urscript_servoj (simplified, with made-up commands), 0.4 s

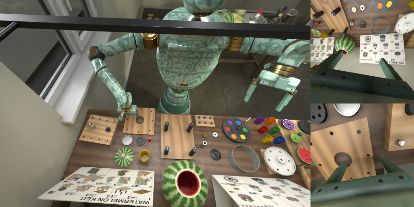R joints 78 72 -105 113 -130 75 26, 364 -362 47, 0 0 -100, 0 -100 0, 96. L joints 111 62 -75 118 124 -106 72, 472 249 421, 47 -16 -87, 34 94 1, 110. Torso joints 360. Base. Camera 810 -176 877, -56 -2 -83, -5 100 1
right: servoj([1.3557, 1.2525, -1.8323, 1.9797, -2.2749, 1.3034, 0.4548])
right: rq_move(32)
left: servoj([1.9298, 1.0782, -1.3107, 2.0671, 2.1687, -1.8490, 1.2482])
left: rq_move(0)
set_torso([0.360])
set_base([0.000, 0.000, 0.0000])

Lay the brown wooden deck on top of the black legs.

right: servoj([1.3029, 1.1887, -1.8725, 1.8953, -2.2796, 1.1991, 0.5048])
left: servoj([1.9241, 1.0790, -1.3116, 2.0682, 2.1627, -1.8443, 1.2457])
set_torso([0.362])
